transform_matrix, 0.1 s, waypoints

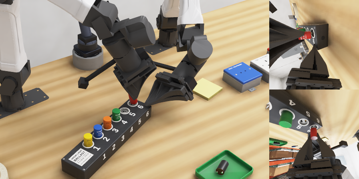R 302 -61 74, 14 48 -86, -95 31 2, 20. L 331 -29 48, 16 -88 -45, 18 47 -86, 0. Camera 1039 -687 793, -61 53 -59, 63 77 3
right matrix: -0.276 -0.951 0.141 0.302 -0.818 0.309 0.484 -0.061 -0.504 0.019 -0.863 0.074; gripper: 0.020
left matrix: -0.970 0.181 0.160 0.331 -0.058 0.470 -0.881 -0.029 -0.235 -0.864 -0.445 0.048; gripper: 0.000

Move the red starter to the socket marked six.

right matrix: -0.273 -0.952 0.141 0.301 -0.816 0.306 0.490 -0.059 -0.510 0.019 -0.860 0.072; gripper: 0.010
left matrix: -0.969 0.188 0.159 0.330 -0.054 0.470 -0.881 -0.029 -0.240 -0.863 -0.445 0.049
